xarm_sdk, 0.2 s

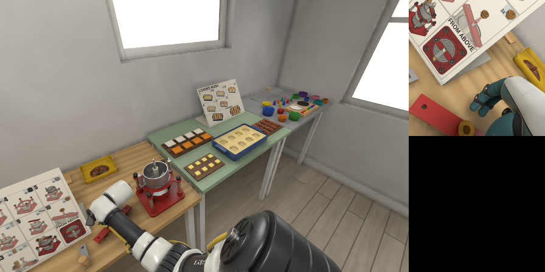R 586 -236 56, 0 0 -100, 100 8 0, 42, tips 15 19 124, 24 76 126, 6 76 126, -10 40 66, -22 39 59. Base. Camera 38 -80 747, 43 -71 -56, -86 -52 0
arm.set_servo_cartesian([585.6, -236.5, 55.6, -179.8, -0.2, 94.6])
arm.set_gripper_position(373)
arm.move_thumb(14.7, 18.6, 124.1)
arm.move_index(23.5, 75.6, 126.0)
arm.move_middle(6.1, 75.9, 125.8)
arm.move_ring(-9.9, 40.1, 66.2)
arm.move_little(-21.6, 38.7, 59.2)
base.move(0.0, 0.0, 0.0)

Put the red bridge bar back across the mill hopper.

arm.set_servo_cartesian([585.3, -236.8, 51.9, -179.9, 0.0, 94.8])
arm.set_gripper_position(381)
arm.move_thumb(14.9, 17.9, 123.9)
arm.move_index(23.5, 75.7, 126.1)
arm.move_middle(6.1, 76.0, 125.9)
arm.move_ring(-9.4, 39.8, 65.8)
arm.move_little(-21.4, 38.6, 59.2)
